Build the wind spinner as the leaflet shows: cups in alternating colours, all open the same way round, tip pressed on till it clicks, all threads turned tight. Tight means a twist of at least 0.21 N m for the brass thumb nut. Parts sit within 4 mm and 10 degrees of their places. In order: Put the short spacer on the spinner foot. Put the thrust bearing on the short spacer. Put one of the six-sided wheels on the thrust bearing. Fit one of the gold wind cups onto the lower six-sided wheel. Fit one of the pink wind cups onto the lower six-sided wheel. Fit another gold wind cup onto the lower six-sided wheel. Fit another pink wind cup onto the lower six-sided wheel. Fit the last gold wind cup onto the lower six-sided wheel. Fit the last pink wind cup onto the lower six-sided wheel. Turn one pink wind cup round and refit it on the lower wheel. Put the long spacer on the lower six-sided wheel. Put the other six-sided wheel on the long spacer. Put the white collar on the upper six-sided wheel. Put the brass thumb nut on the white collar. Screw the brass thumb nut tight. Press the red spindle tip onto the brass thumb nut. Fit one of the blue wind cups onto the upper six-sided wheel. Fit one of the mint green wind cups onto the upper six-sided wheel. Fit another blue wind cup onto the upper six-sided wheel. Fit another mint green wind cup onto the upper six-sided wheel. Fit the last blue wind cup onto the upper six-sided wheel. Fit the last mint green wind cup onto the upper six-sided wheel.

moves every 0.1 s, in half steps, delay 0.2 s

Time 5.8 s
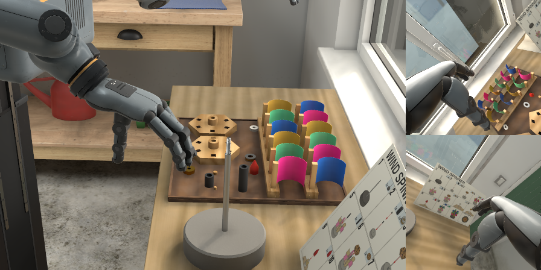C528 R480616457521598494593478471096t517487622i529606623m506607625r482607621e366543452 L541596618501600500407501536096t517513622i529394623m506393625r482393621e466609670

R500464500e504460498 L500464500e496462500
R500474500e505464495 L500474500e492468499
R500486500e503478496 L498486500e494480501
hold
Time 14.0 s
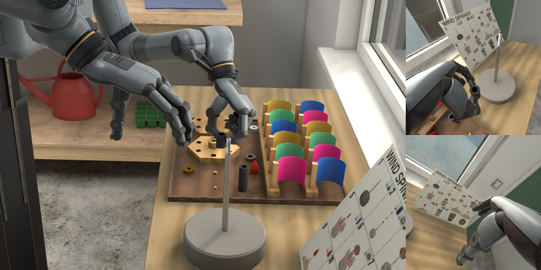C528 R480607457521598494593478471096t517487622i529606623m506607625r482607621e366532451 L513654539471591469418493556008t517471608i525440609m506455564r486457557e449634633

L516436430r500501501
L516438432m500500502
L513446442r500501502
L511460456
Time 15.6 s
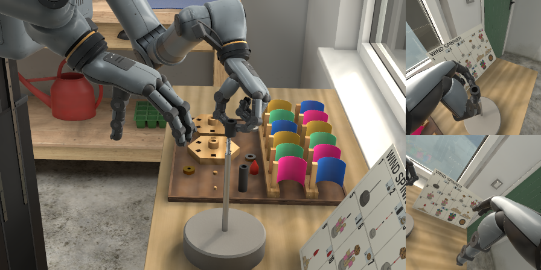C528 R480607457521598494593478471096t517487622i529606623m506607625r482607621e366532451 L515633508469589467418492556008t517471608i525440609m506455565r487458558e471629610

L500512502
L500510500
L500506500
hold
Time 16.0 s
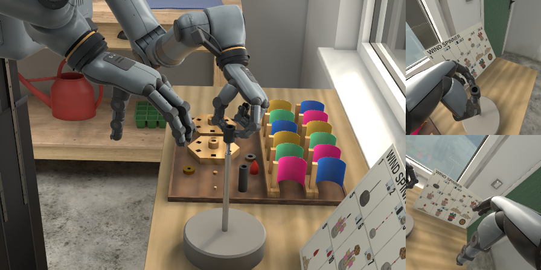C528 R480607457521598494593478471096t517487622i529606623m506607625r482607621e366532451 L514635508468589467418491556008t517471608i525440609m506455565r487458558e470630610

hold
hold
L500512500
L500524500
L500528500
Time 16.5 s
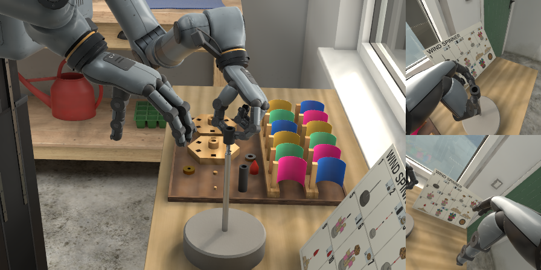C528 R480607457521598494593478471096t517487622i529606623m506607625r482607621e366532451 L514636508468589467418491556008t517471608i525440609m506455565r487458558e470630610

L498524500
L498518502
L500514502
L500510500
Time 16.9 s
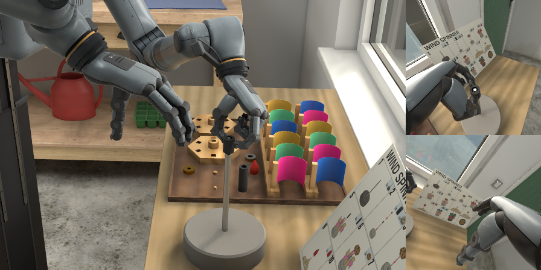C528 R480607457521598494593478471096t517487622i529606623m506607625r482607621e366532451 L514641508468589467418491556008t517471608i525440609m506455565r487458558e468631611

L500510500
hold
hold
hold
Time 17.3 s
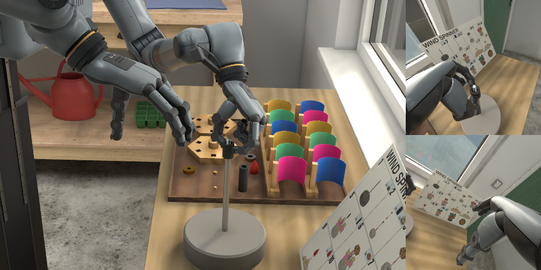C528 R480607457521598494593478471096t517487622i529606623m506607625r482607621e366532451 L514644508468589467418491556008t517471608i525440609m506455565r487458558e467631612

L500532500
L500566500
L500582500t501496499
L500588500t501497499
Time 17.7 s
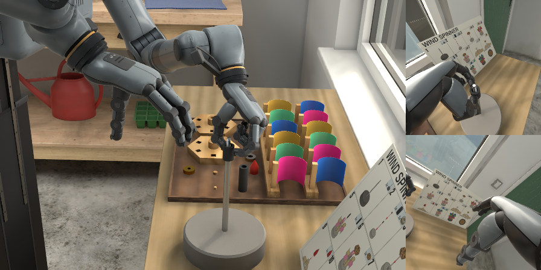C528 R480607457521598494593478471096t517487622i529606623m506607625r482607621e366532451 L514647508468589467418491556008t517471608i525440609m506455565r487458558e467632612

L498590502t501496499
L498590502t501495498r500499499
L500588500i499505497m500500499
L500584500t501494498i499506497r500499499
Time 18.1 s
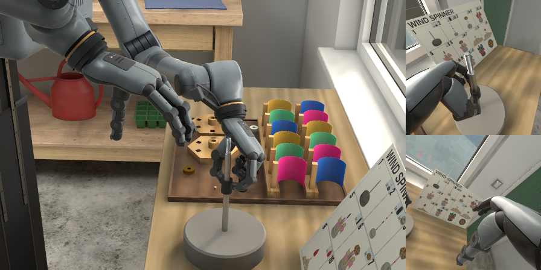C528 R480607457521598494593478471096t517487622i529606623m506607625r482607621e366532451 L514666508468589467418491557008t517471608i525440609m506455565r487458558e462634614

L498564500t502493497i500507496m500500498r500500499
L498542500t502492497
L500526502t502493498
L500516502t501496499i500504498
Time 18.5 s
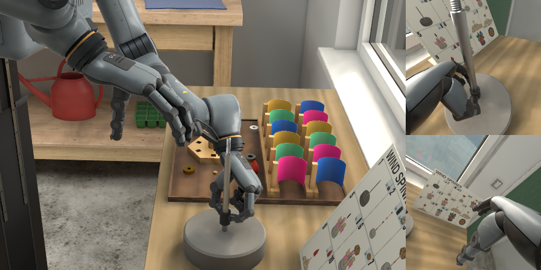C528 R480607457521598494593478471096t517487622i529606623m506607625r482607621e366532451 L514684508468589468418491557007t517471608i525440609m506455564r486457557e459635613

L500508500t500499499i500501499
Lt500501500i500499500
Li500499500
Lt500503500i500498500
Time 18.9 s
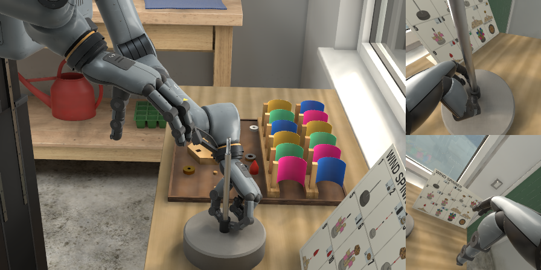C528 R480607457521598494593478471096t517487622i529606623m506607625r482607621e366532451 L514688508468589467418492557008t517471608i525440609m506455563r486457557e459635612

L500500500t500503500i500497500
Lt500506500i501493500m500500502r500500502
Lt500506500i501492500m500500506r500501505
Lt500503500m500502507r500501505
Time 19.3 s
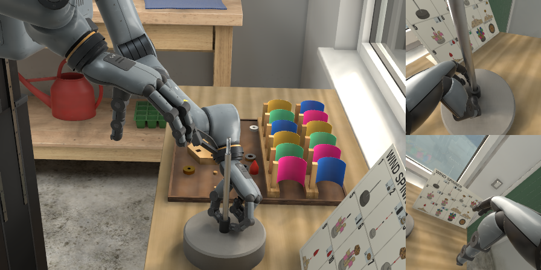C528 R480607457521598494593478471096t517487622i529606623m506607625r482607621e366532451 L514688508468589467418491557011t517474608i525437609m506455563r486457557e459635612

Lm500501507r500501505
Lm500500505r500501505
Lm500499504r500501504
Lm500500502
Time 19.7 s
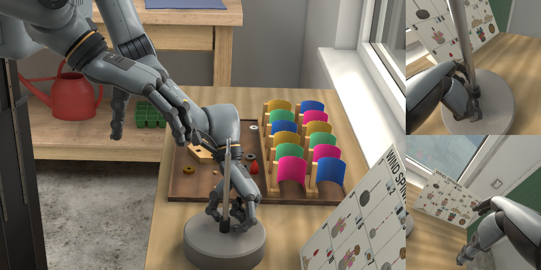C528 R480607457521598494593478471096t517487622i529606623m506607625r482607621e366532451 L514688508468589467418491556019t517479608i526430609m506457571r487459562e459635612

hold
hold
L500490500
L500480500t500503500i500497500
L500468500
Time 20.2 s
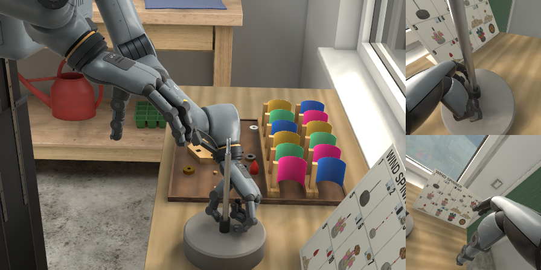C528 R480607457521598494593478471096t517487622i529606623m506607625r482607621e366532451 L514688508468589467418491556020t517479608i526429609m506456575r487460566e459635612

L500458504500496500500i500497500
L502446518504486498500
L502442534507478495500
L504456550507472495500
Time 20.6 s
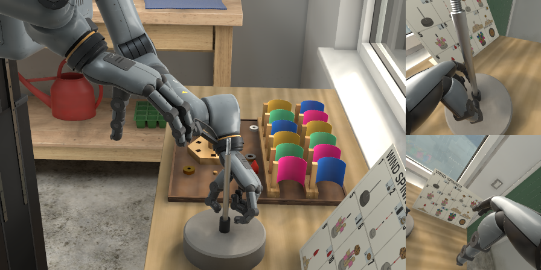C528 R480607457521598494593478471096t517487622i529606623m506607625r482607621e366532451 L514681508469589467417492555024t517481608i526427609m506456575r487460566e459635613

L506474564509468495500
L507490572511468495500e461506529
L507502574511468495500e461504529
L507508576512466497500e459502525
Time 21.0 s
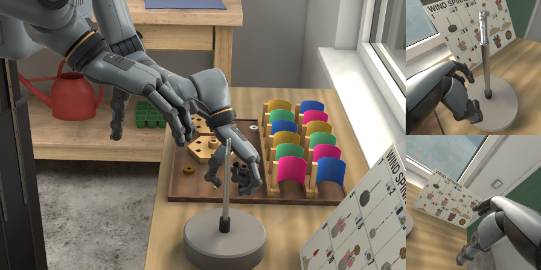C528 R480607457521598494593478471096t517487622i529606623m506607625r482607621e366532451 L516672519479592467407492537024t517482608i526426609m506456575r487460566e451637618

L508510580512466497500
L508512580514466496500
L508514580514466496500
L510514579512466497500
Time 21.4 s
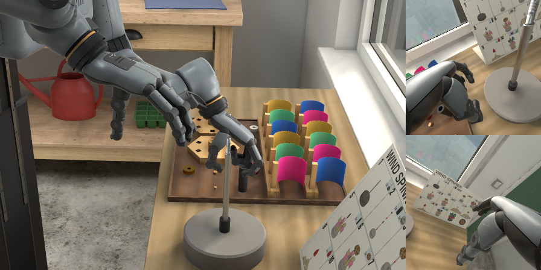C528 R480607457521598494593478471096t517487622i529606623m506607625r482607621e366532451 L518673536490595470401493511024t517482608i526426609m506456575r487460566e442637624

L510512579512468499500
L509512577514468500500
L510514579514466500500e483498508
L509514577514466500500e487498508
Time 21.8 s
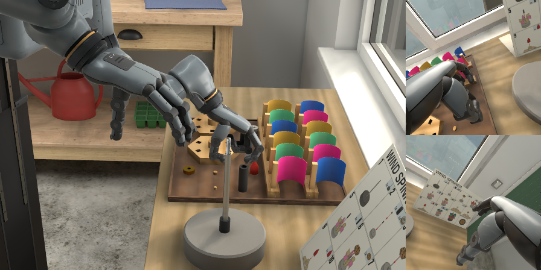C528 R480607457521598494593478471096t517487622i529606623m506607625r482607621e366532451 L520675554499597477401496485024t517482608i526426609m506456575r487460566e434637627

L509514577512466501500e488500503
L511514575512466503500e492500499
L509516573512468503500
L508522569512468503500
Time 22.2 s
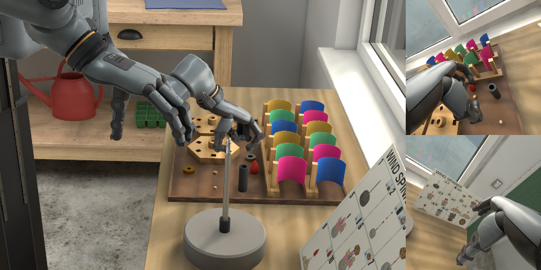C528 R480607457521598494593478471096t517487622i529606623m506607625r482607621e366532451 L522678572503599487408498460024t517482608i526426609m506456575r487460566e430637628

L508530564512468503500
L508536547512472503500e520502500
L506538530510476503500e529500509
L504524516e519500506
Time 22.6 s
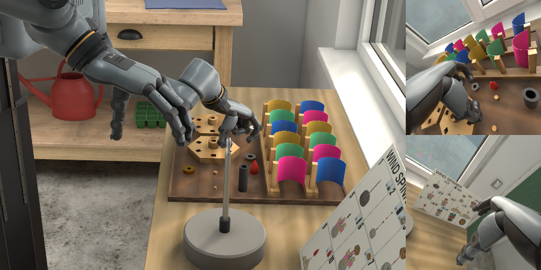C528 R480607457521598494593478471096t517487622i529606623m506607625r482607621e366532451 L524683588503600497421501438024t517482608i526426609m506456575r487460566e429637627

Le506500503
L498500500500500500500
hold
L500502500500496500500
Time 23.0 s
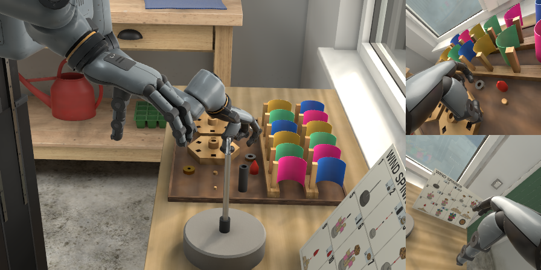C528 R480607457521598494593478471096t517487622i529606623m506607625r482607621e366532451 L525688592502600501429503430024t517482608i526426609m506456575r487460566e433637628

L506506503500484500500
L513510508500474500500e526502481
L517512508500468500500e538500485
L517512510500464500500e538502479
